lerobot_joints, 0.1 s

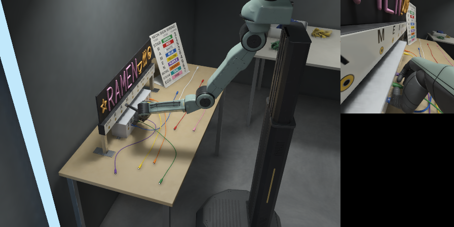R joints 0 24 56 -44 -74 127, 688 -144 901, 42 -11 -90, -29 -96 -2, 8, tips 22 36 129, 24 74 131, 8 53 90, -14 48 79. Torso joints 837. Base. Camera 323 1687 2305, 7 -81 -59, -100 -9 0
{"j1.pos": -0.4, "j2.pos": 24.3, "j3.pos": 55.8, "j4.pos": -44.0, "j5.pos": -73.8, "j6.pos": 126.7, "grip.pos": 7, "thumb_x.pos": 22.2, "thumb_y.pos": 36.2, "thumb_z.pos": 128.8, "index_x.pos": 23.7, "index_y.pos": 74.1, "index_z.pos": 130.8, "middle_x.pos": 7.8, "middle_y.pos": 52.5, "middle_z.pos": 89.6, "ring_x.pos": -13.7, "ring_y.pos": 48.1, "ring_z.pos": 79.2, "t1.pos": 837.2, "forward.pos": 0.0, "left.pos": 0.0, "turn_left.pos": 0.0}

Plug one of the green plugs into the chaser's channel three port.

{"j1.pos": -0.1, "j2.pos": 24.1, "j3.pos": 56.2, "j4.pos": -43.6, "j5.pos": -73.7, "j6.pos": 126.2, "grip.pos": 11, "thumb_x.pos": 22.3, "thumb_y.pos": 34.1, "thumb_z.pos": 128.8, "index_x.pos": 22.7, "index_y.pos": 79.1, "index_z.pos": 132.3, "middle_x.pos": 7.8, "middle_y.pos": 52.7, "middle_z.pos": 89.7, "ring_x.pos": -13.7, "ring_y.pos": 48.1, "ring_z.pos": 78.5, "t1.pos": 837.1, "forward.pos": 0.0, "left.pos": 0.0, "turn_left.pos": 0.0}
